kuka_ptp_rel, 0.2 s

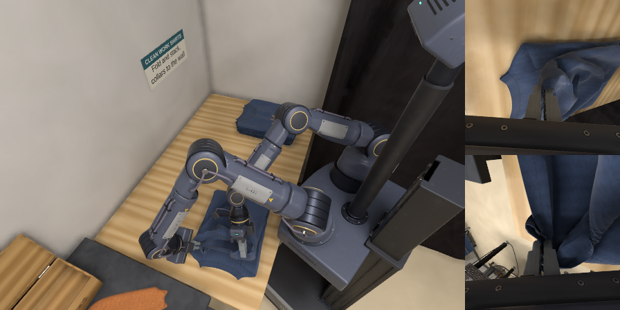R joints -53 83 16 70 14 42 17, 176 361 88, -48 35 -81, 40 -73 -56, 3. L joints 23 47 -48 89 37 72 -55, 320 463 89, -4 -51 -86, 44 -78 44, 4. Torso joints 580. Base. Camera -66 596 980, 51 -45 -74, -70 -71 -5

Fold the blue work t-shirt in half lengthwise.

R: PTP_REL {A1 -0.53, A2 2.29, A3 -0.02, A4 -2.18, A5 -0.08, A6 0.19, A7 -0.11}
R: GRIP(0.0)
L: PTP_REL {A1 2.07, A2 1.63, A3 0.92, A4 -1.17, A5 0.54, A6 -0.23, A7 -1.09}
L: GRIP(0.0)
